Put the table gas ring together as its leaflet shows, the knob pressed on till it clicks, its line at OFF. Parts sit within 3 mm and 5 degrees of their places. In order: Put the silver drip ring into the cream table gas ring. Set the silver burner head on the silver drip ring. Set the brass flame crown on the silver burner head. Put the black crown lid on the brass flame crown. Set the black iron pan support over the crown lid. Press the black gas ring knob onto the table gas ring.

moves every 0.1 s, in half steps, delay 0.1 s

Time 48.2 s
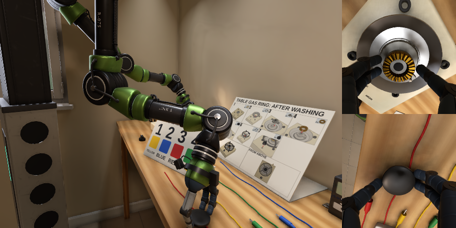C511 R518582353501600502566498575052t500464646i512533647m488534647e450505393 L519560545498600501592502461059t500539645i512463646m488462647e435481504

Ri500491498m500491498
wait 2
R496472503t500512498 L498472500500504500500
R495442507500500498500 L494446503500510500500t500504500i500495500m500496500
R492404528502492498500 L486428512500536498500t500509500i500490500m500491500
R492382554502480498500 L475428524498564498500i500491500m500491500
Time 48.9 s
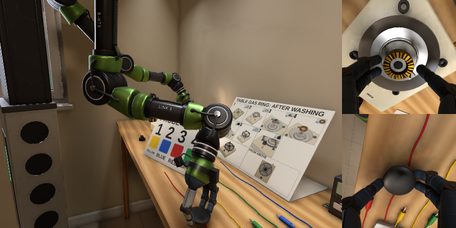C511 R518579354502600502566498575051t500466645i512533646m488534646e449505393 L519557545498600501591502460061t500540645i512462647m488462647e434482504

R501388593506464497500 L467446534497588496500
R512412624510450498500 L464466538497600496500
R537442642518440499500 L463484536499604494500
R563462644527436502500 L463492534501606494500
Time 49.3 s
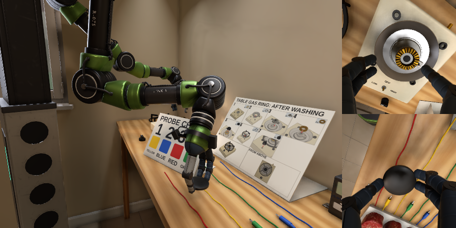C511 R519563365503600504554495584051t500466645i512533646m488534646e442504393 L515548549499600501568501427077t500548645i512453647m488453647e436477510

R594472633533438503500 L460496531505606493500
R614474620535440505500 L458496529507606493500
R625472614533444505500 L456498527511606492500
R622470616529444505500 L454498528513606494500
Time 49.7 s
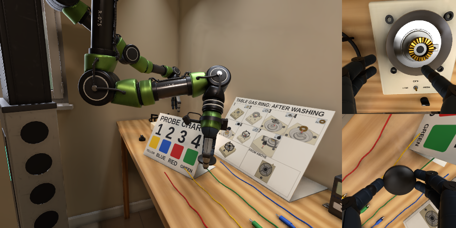C511 R531557387497598519524483596051t500466645i512533646m488534646e450505389 L509548555504600502517502401077t500548645i512453647m488453647e441467518

R592468631519444503500 L454498528514606496500
R554468647508442499500 L454498528514606500500
R505472659495440493500 L456498527515606504500
R467476663486440488500 L456500529515608508500
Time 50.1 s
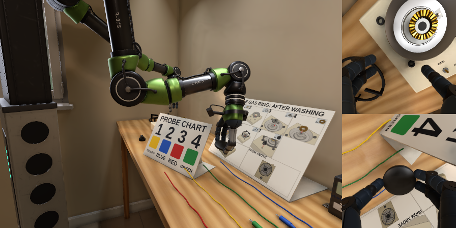C511 R547553407487595527494472596051t500466645i512533646m488534646e469505391 L503548561510599506460509409077t500548645i512453647m488453647e442463520

R436484660481440485500 L458500531514606510500
R420490657481440481500 L461500533512606514500
R411498652484438478500 L463500532511606519500
R406504650486436478500 L465500534509606521500
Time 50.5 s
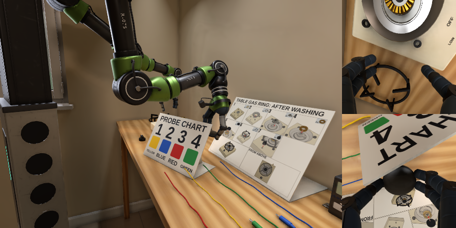C511 R540550433487598514461482590051t500466645i512533646m488534646e468505395 L497549566510599508416513447077t500548645i512453647m488453647e443464518

R408510650490432477500 L467500536508606523500
R410514650493428479500 L469502537504604526500
R421514654496422485500 L470502539502604528500
R434510660496416490500 L472502541500604528500
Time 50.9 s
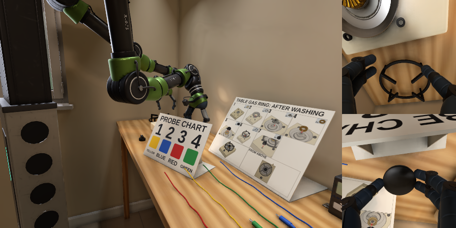C511 R527552457496600503430495571051t500466645i512533646m488534646e466505398 L492549572503600508400503502077t500548645i512453647m488453647e444464516

R454504667497412496500 L470504541500604526500
R470496671498412502500 L470502541500604524500
R487490672501414504500 L468502540501604520500
R497486673503418506500 L466502538503606516500
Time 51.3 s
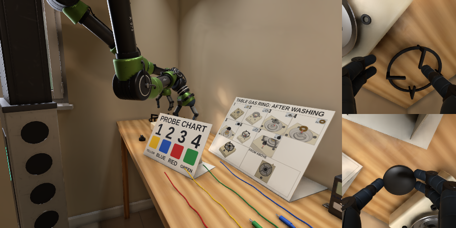C511 R518553482499600499405500532051t500466645i512533646m488534646e468504409 L488550579494599509417490556077t500548645i512453647m488453647e441470514

R501484672503420506500 L463502536504606512500
R503484674503422504500 L461502535503608508500
R505484673502424502500 L459502535505608503500
R507488671504426501500 L459506535506606501500
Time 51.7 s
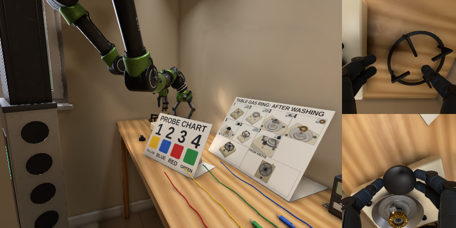C511 R518552510496600498401496488051t500466645i512533646m488534646e473497427 L483551586494599513462486592077t500548645i512453647m488453647e428484507

R505496661504432499500 L461512535508600499500
R504506643504438499500 L466520530508590497500
R504518605504454499500 L475526522508568497500
R504526566504470499500 L482530515506546497500
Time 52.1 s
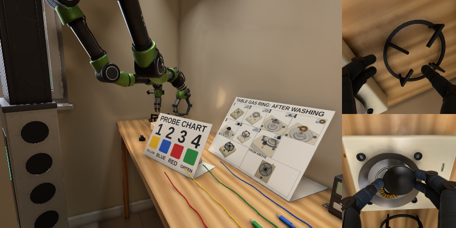C511 R518551536497600497413496451051t500466645i512533646m488534646e478484447 L478553591502599516517484597077t500548645i512453647m488453647e414494502

R505522532 L491524506
hold
hold
hold
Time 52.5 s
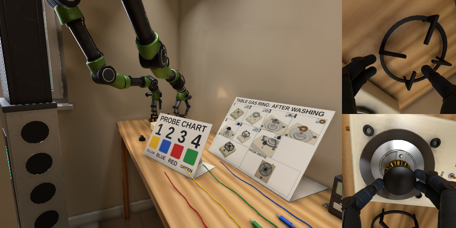C511 R518555546498600498420497440051t500466645i512533646m488534646e480475456 L476558594506598518535481592077t500548645i512453647m488453647e410495501

hold
hold
hold
hold
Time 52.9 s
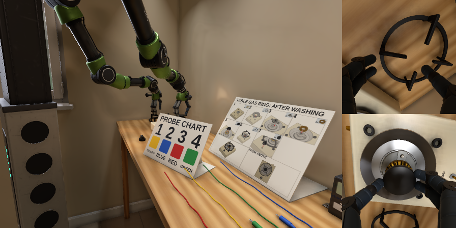C511 R519556546498600498420497440051t500466645i512533646m488534646e481475456 L476558593506598518536481592077t500548645i512453647m488453647e410495501

R501496494
L501496496
R501496492
R501496494
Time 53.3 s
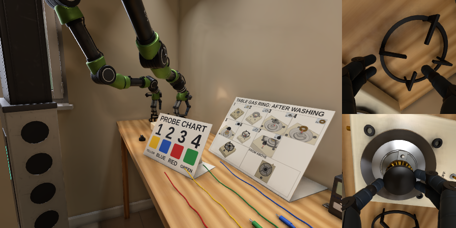C511 R519555545498600498420497440051t500466645i512533646m488534646e481475456 L476558593506598518536481592077t500548645i512453647m488453647e410495501

hold
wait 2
R499500494
R499502492
R501506492
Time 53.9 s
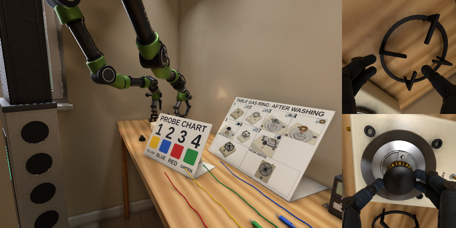C511 R519555545498600498420497440051t500466645i512533646m488534646e481475456 L476558593506598518536481592077t500548645i512453647m488453647e410495501

R501508492
R501508494
R499508494
R499508496
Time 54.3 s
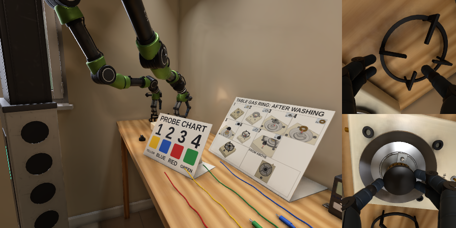C511 R519557545497600498420497440051t500466645i512533646m488534646e481475456 L476558593506598518536481592077t500548645i512453647m488453647e410495501

R499508496
R499504496
hold
hold
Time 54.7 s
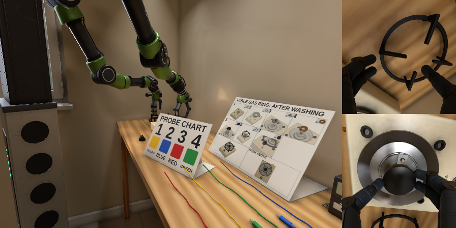C511 R519559545498600498420497440051t500466645i512533646m488534646e481475456 L476558593506598518536481592077t500548645i512453647m488453647e410495501

hold
hold
hold
R499498494
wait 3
Rt500506499i500495499m500495499 L499516494500502498500
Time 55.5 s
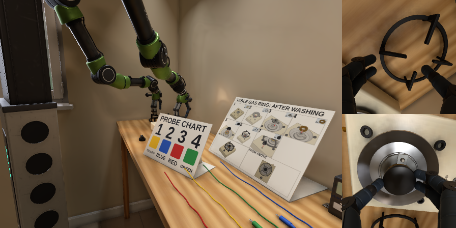C511 R519559544498600498420497440051t500466645i512533646m488534646e481475456 L476558593506598518536481592077t500548645i512453647m488453647e410495501

Rt500501500i500500501m500499500 L499536492
R499496494t500498500i500501500m500501500 L499560492
Rt500497500i500503500m500503500 L499570494
Rt500496500i500504500m500504500 L499566496
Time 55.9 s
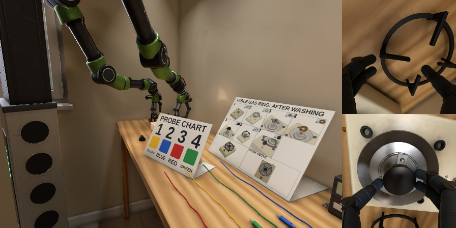C511 R519559544498600498420497440054t500464645i512535647m488535646e481475456 L476564593507598517536481591077t500548645i512453647m488453647e410495502

R499496496t500496500i500504500m500504500 L499554496t500495500i500504500m500504500
Ri500503500 L499534496t500487500i500512500m500512500
L499518496i500512500m500512500
Lt500488500i500512500m500512500
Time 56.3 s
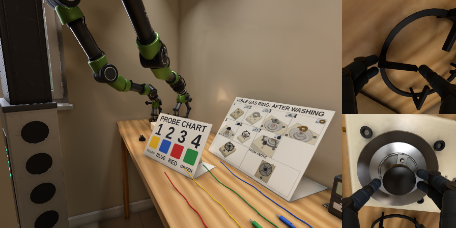C511 R519559544497600498420497440062t500460645i512538647m488539646e481475456 L476573593507598517536481591064t500540645i512459647m488460647e412494504

Ri500501500 L499502496t500499500i500501500m500499500
Lt500488498i500510499m500506499
Lt500477494i500519497m500513497
Lt500468490i500526495m500521495
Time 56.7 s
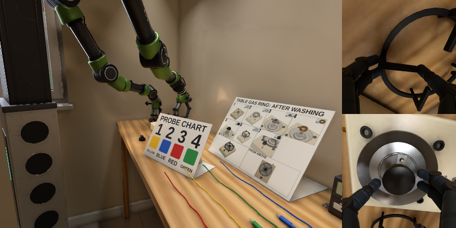C511 R519559544498600498420497440062t500460645i512539647m488539646e481475456 L476573593507598517536481591058t500538645i512459647m488467646e412493504

Lt500470491i500527495
Lt500470491i500533493m500512497
Lt500473492i500536493
Li500537493
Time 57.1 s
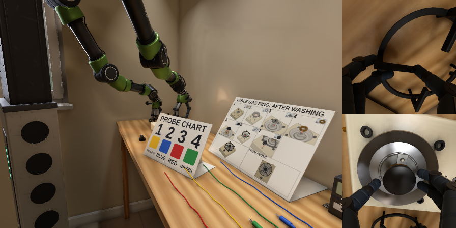C511 R519559544498600498420497440062t500460645i512539647m488539646e481475456 L476573593507598517536482591044t500532644i512455646m488486642e413493504

Lm500501500
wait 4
R499496496
hold
hold
R499472494 L497480494
R502446489t500504500i500496500m500496500 L499458494
R513420468500504500500t500512500i500488500m500488500 L504422487504500499500
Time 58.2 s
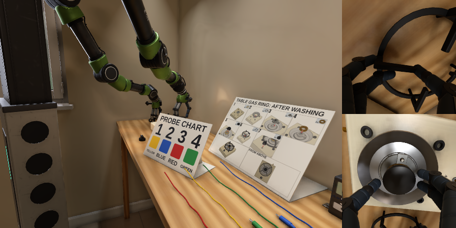C511 R519558544498600498420497440062t500460645i512539647m488539646e481475456 L476573593507598516536482591043t500532644i512455646m488488642e413493504

R525406441500510500500t500512500i500488500m500488500 L515392477506498499500t500476493i500540492
R537410411500516500500t500512500i500488500m500488500 L528384449
R546422392500520500500t500508500i500492500 L542396420504494497500
R552436380500524500500t500508498i500494499m500494499 L555420398499492496500
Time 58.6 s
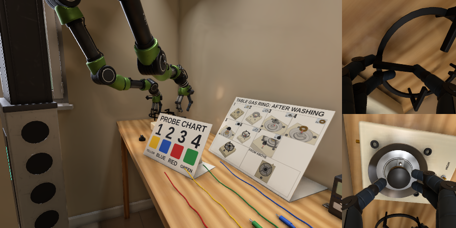C511 R522545538498600499417497444039t500471646i512528647m488528647e480484446 L478560590506598517536482592043t500531644i512454646m488488642e410496499

R558446377500526498500t500503500i500497500m500497500 L561442385497492492500
R557450376500526498500t500504499i500496499m500497499 L564456380490492485500
R557454376500526498500t500513496i500489497m500489497 L564462379485492480500
R557454374500526498500t500502500i500498500m500498500 L564464379482492477500
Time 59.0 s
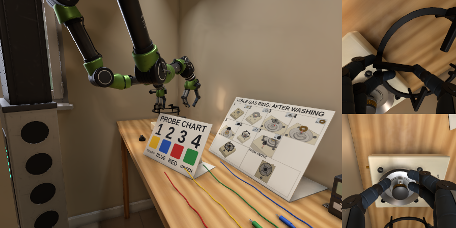C511 R531536520498600500411498455027t500478645i512522646m488522646e480492434 L487550573509598515531483593043t500531645i512454646m488488642e410499492

R557454374500526498500t500511497i500491498m500491498 L566470378484494478500
R557454374500526498500t500494503i500503502m500503502 L568480378490496487500
R557458376500526498500t500495502 L572490377495496497500
R556468380498524498500 L572502377503496508500
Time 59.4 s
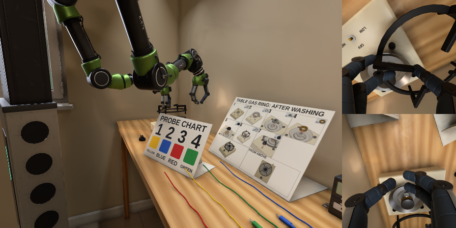C511 R540528500499600500405499468012t500487643i512515645m488515645e480497423 L498546554519598507526488596043t500531645i512454647m488488642e410500486

R551482389498522498500 L572512381512496514500
R539500415498518500500 L564522395519494519500
R523514444 L553528413521494519500
R511516470500506500500 L533530442518496513500
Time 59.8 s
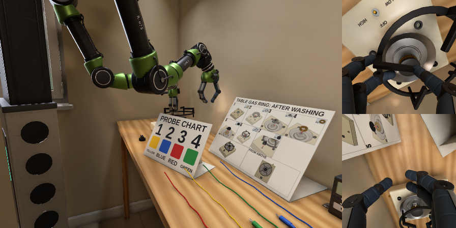C511 R549525482500600500402500480022t500480645i512519647m488519647e481500416 L509548536512599510525487596043t500531645i512454646m488488642e417498482

L517528467516498510500
L506518485
hold
L498500498
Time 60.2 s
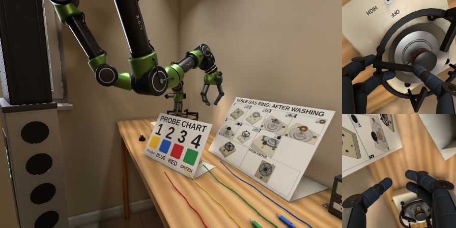C511 R551527479499600500401499483022t500480645i512519647m488519647e480500414 L514553528505598518524481595043t500531645i512454646m488488642e423496479

R496498499
hold
hold
L498494498504500497500
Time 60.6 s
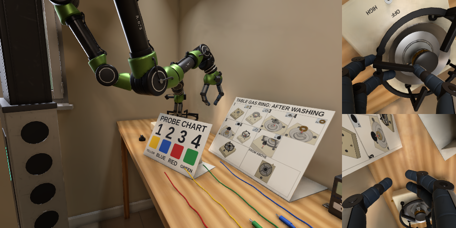C511 R551527479499600500401499483022t500480645i512519647m488519647e480500414 L514554528505598519524481595043t500531645i512454646m488488642e423496479

hold
R494498501
R494498503
hold
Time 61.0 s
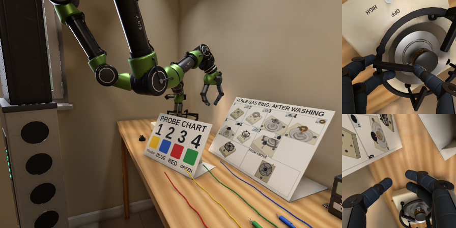C511 R550527479499600500401499483022t500480645i512519647m488519647e480500414 L514554528505598519524480595043t500531645i512454646m488488642e423496479

hold
hold
R498498498
hold
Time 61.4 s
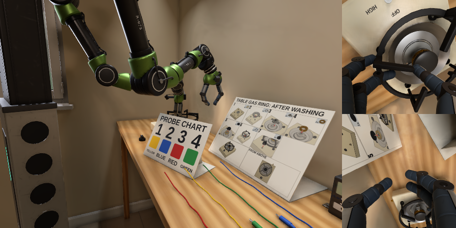C511 R550527479499600500401499483022t500480645i512519647m488519647e480500414 L514554528505598519524480595043t500531645i512454646m488488642e423496479

hold
L496498501502500502500
L496502503500500502500
L497506505
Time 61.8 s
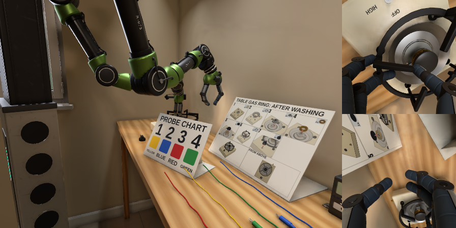C511 R550527479499600500401499483022t500480645i512519647m488519647e480500414 L514554528505598519524480595043t500531645i512454646m488488642e423496479

L496506503500500502500
L496506503
L496506501
L498508498
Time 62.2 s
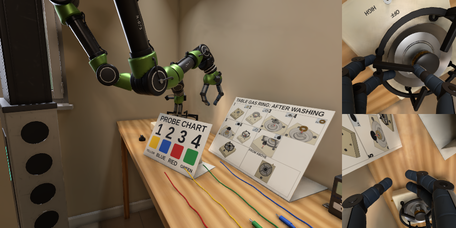C511 R550527479499600500401499483022t500480645i512519647m488519647e480500414 L513556529503598518524482595043t500531645i512454646m488488642e424495479

L498506498
L498506498
L498506498
hold
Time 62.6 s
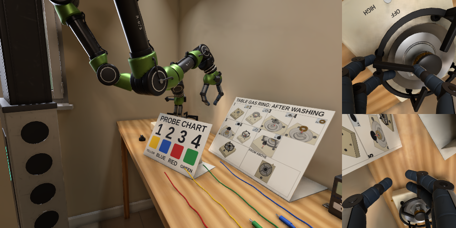C511 R550527479499600500401499483022t500480645i512519647m488519647e480500414 L513557529503598518524482595043t500531645i512454646m488488642e424495479

hold
L496500499
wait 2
L495504497500500500500t500488497i500521498
L495502495t500499500i500500501
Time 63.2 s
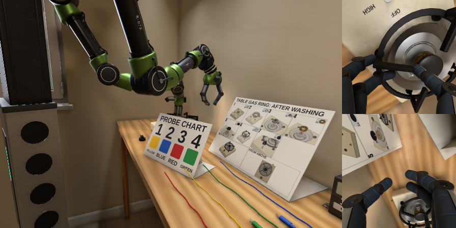C511 R550527479499600500401499483022t500480645i512519647m488519647e480500414 L514558529503598518524482595043t500531645i512454646m488488642e424495480

L495502493t500501500i500499500m500498500
L494500491t500502500i500497500m500497500
L494498491t500503500i500497500m500495501
L494496491t500509500i500492500m500486502
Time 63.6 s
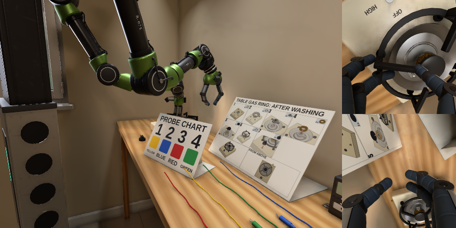C511 R550527479499600500401499483022t500480645i512519647m488519647e480500414 L513558528503598518524482595049t500535645i512452647m488486642e424495479

L495494493t500514500i500491500m500473504
L497490494t500514500i500495500m500474504
L498470498t500511500i500500499m500481502
R496496501500502500500 L494446503t500502501i500504500
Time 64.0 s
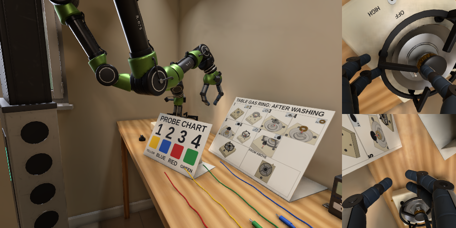C511 R550527479499600500401499483022t500480645i512519647m488519647e480500414 L513557527503598518524482595079t500549645i512444647m488461646e423496479

R488480502498510500500 L477420518498496500500t500498500i500506500m500496500
R473464506498522500500 L449410536496492501500t500496500i500507500
R444470515498548500500 L417428562492488501500i500507500m500498500
R413492524498574500500 L389458580490486502500
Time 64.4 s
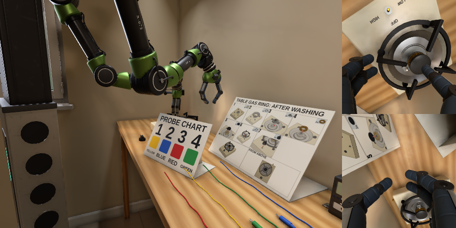C511 R548524480499600500401499490023t500480645i512519647m488519647e480500415 L509546531502599517522483596078t500548645i512451647m488455646e421497479

R388520532502592500500 L373486593490484502500
R374542536510600498500 L368502598490482502500
R370558535526598498500 L366512600490480500500
R372566533542594499500 L368514598490480500500
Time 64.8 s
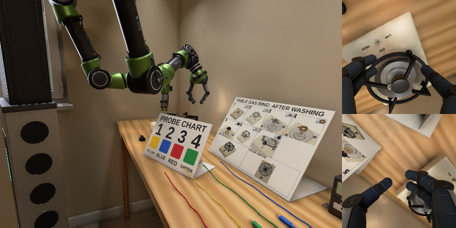C511 R531527485499600503407498537023t500480645i512519647m488519647e476500418 L490543545501599511514489598076t500547645i512454647m488454646e411500482

R379566529555588503500 L368516598490482500500
R387562528562584508500 L367516596492482501500
R395556529561584517500 L367518596492482501500
R401550530559586525500 L369522594492482501500
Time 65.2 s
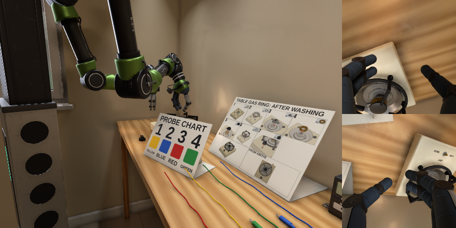C511 R512538491506595530435481573023t500480645i512519647m488519647e468503410 L469546561500600505503495600076t500547645i512454647m488454646e403502485

R408544533552590532500 L380530588492482499500
R410542534542592538500 L397536577492484499500
R414538532531594544500 L426540554
R413536528523594545500 L455538534498494500500
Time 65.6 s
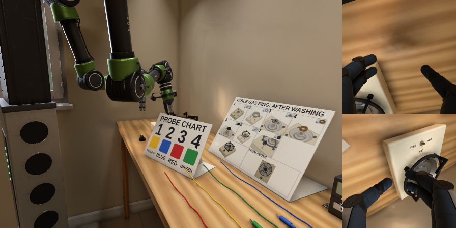C511 R497545497512585552480451585023t500480645i512519647m488519647e464505402 L451551575500600500494500600076t500547645i512454647m488454646e399502488

R414534520512594549500 L478526514
R413534514502594550500
R413534512490592550500
R413534512480592550500
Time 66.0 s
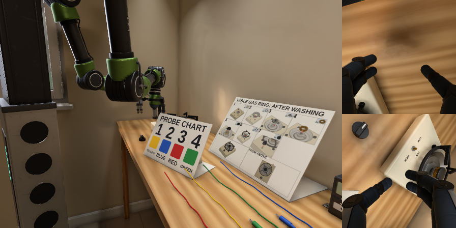C511 R484551501517585550536448577023t500480645i512519647m488519647e463505402 L446555578500600500492500600076t500547645i512454647m488454646e398502490

R409536516467588548500
R408542519457584545500 L500500498
R410554522453576538500
R418564521454564528500
